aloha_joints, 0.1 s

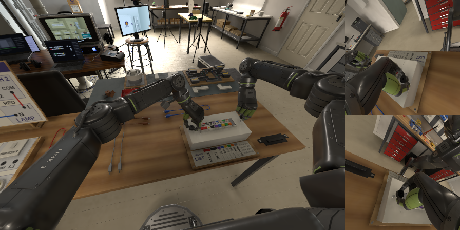R joints 98 47 -113 57 117 -114 -159, 453 -416 125, -1 1 -100, -98 22 1, 10, tips 15 30 124, 16 64 126, 7 45 63, -10 43 56, -22 42 51. L joints 80 -9 -82 50 111 -79 -75, 442 -162 99, 1 0 -100, 65 76 1, 13, tips 19 -27 124, 15 -67 126, 6 -45 62, -10 -43 56, -22 -41 51. Torso joints 443. Camera 103 -17 562, 68 -11 -73, -16 -99 0
[1.393, -0.158, -1.436, 0.875, 1.943, -1.385, -1.317, 0.14, 0.019, -0.027, 0.124, 0.015, -0.067, 0.126, 0.006, -0.045, 0.062, -0.010, -0.043, 0.056, -0.022, -0.041, 0.051, 1.707, 0.827, -1.970, 0.995, 2.047, -1.983, -2.771, 0.10, 0.015, 0.030, 0.124, 0.016, 0.064, 0.126, 0.007, 0.045, 0.063, -0.010, 0.043, 0.056, -0.022, 0.042, 0.051, 0.443]

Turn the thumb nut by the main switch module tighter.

[1.414, -0.025, -1.509, 1.134, 1.882, -1.124, -0.907, 0.22, 0.016, -0.022, 0.124, 0.015, -0.071, 0.125, 0.006, -0.044, 0.069, -0.010, -0.039, 0.059, -0.022, -0.039, 0.056, 1.681, 0.821, -1.970, 0.975, 2.037, -1.964, -2.792, 0.00, 0.018, 0.054, 0.116, 0.019, 0.040, 0.116, 0.007, 0.045, 0.063, -0.011, 0.044, 0.055, -0.022, 0.042, 0.051, 0.443]
